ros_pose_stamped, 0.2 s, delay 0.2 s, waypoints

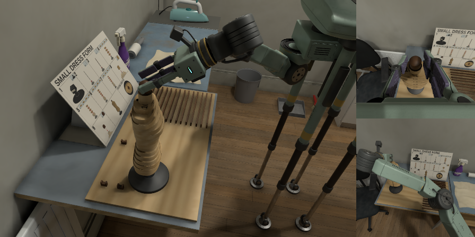R 748 505 388, 84 2 -54, 2 -100 0, 38. Base. Camera 643 1059 756, 3 -76 -65, -100 -8 4
pose: {position: {x: 0.7475, y: 0.5050, z: 0.3879}, orientation: {x: -0.879, y: -0.007, z: -0.477, w: 0.005}}
gripper: {position: 0.0380}
base: {forward: 0.0000, left: 0.0000, turn_left: 0.000}

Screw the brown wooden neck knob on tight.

pose: {position: {x: 0.7470, y: 0.5022, z: 0.3879}, orientation: {x: -0.869, y: -0.148, z: -0.465, w: 0.083}}
base: {forward: 0.0000, left: -0.0001, turn_left: 0.000}
